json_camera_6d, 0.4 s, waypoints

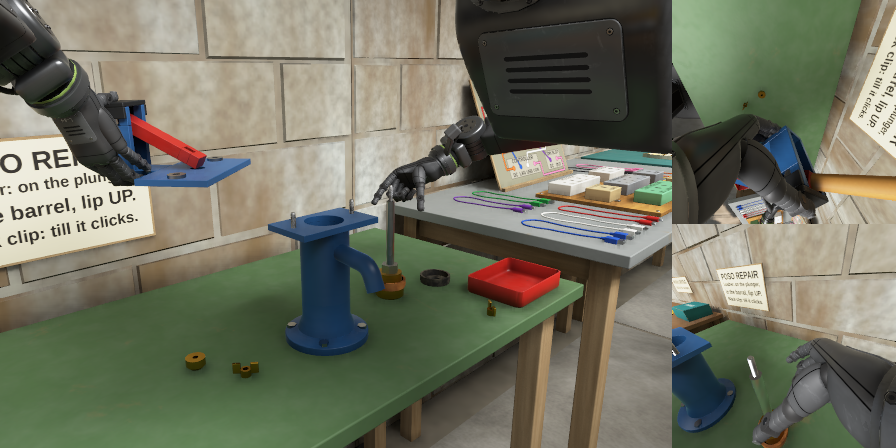R 119 -40 1001, -38 85 -37, -83 -13 54, 61, tips 12 -11 103, 13 88 104, 5 37 63, -8 33 55, -18 33 50. L -278 -112 660, 15 -20 97, -11 -98 -19, 81, tips 13 10 103, 19 -95 102, 4 -94 105, -9 -96 100, -24 -82 89. Base. Camera 414, -2 -96 -27
{"right": {"position": [0.119, -0.040, 1.001], "rotation": [-0.408, -0.512, -0.756, -0.831, -0.134, 0.540], "gripper": 0.061, "thumb": [0.012, -0.011, 0.103], "index": [0.013, 0.088, 0.104], "middle": [0.005, 0.037, 0.063], "ring": [-0.008, 0.033, 0.055], "little": [-0.018, 0.033, 0.050]}, "left": {"position": [-0.278, -0.112, 0.660], "rotation": [-0.983, 0.078, 0.168, -0.109, -0.976, -0.190], "gripper": 0.081, "thumb": [0.013, 0.010, 0.103], "index": [0.019, -0.095, 0.102], "middle": [0.004, -0.094, 0.105], "ring": [-0.009, -0.096, 0.100], "little": [-0.024, -0.082, 0.089]}, "base": [0.000, 0.000, 0.000]}

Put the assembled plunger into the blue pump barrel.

{"right": {"position": [0.107, -0.033, 0.977], "rotation": [-0.408, -0.512, -0.756, -0.831, -0.134, 0.539], "gripper": 0.035, "thumb": [0.013, 0.006, 0.105], "index": [0.013, 0.066, 0.105], "middle": [0.005, 0.037, 0.063], "ring": [-0.008, 0.033, 0.055], "little": [-0.018, 0.033, 0.050]}, "left": {"position": [-0.277, -0.115, 0.658], "rotation": [-0.980, 0.099, 0.174, -0.132, -0.972, -0.192], "gripper": 0.077, "thumb": [0.016, -0.033, 0.103], "index": [0.016, -0.048, 0.106], "middle": [0.004, -0.062, 0.105], "ring": [-0.010, -0.074, 0.105], "little": [-0.024, -0.082, 0.089]}, "base": [0.000, 0.000, 0.000]}
